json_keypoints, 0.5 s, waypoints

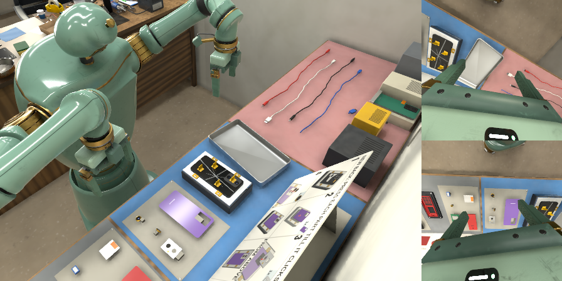R 413 -235 207, 0 0 -100, 0 100 0, 110. L 512 197 232, 0 0 -100, 0 100 0, 110. Base. Camera 831 -507 790, -32 60 -73, 89 45 -1
{"right": {"points": [412.9, -235.5, 327.3, 412.8, -300.4, 207.2, 412.8, -170.4, 207.3]}, "left": {"points": [512.4, 197.2, 351.5, 512.3, 262.3, 231.6, 512.4, 132.3, 231.5]}, "base": [0.0, 0.0, 0.000]}

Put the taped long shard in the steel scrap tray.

{"right": {"points": [412.9, -235.4, 327.0, 412.9, -300.4, 207.0, 412.8, -170.4, 207.0]}, "left": {"points": [512.5, 198.2, 351.3, 512.5, 263.1, 231.3, 512.6, 133.1, 231.3]}, "base": [49.8, 93.3, -0.210]}
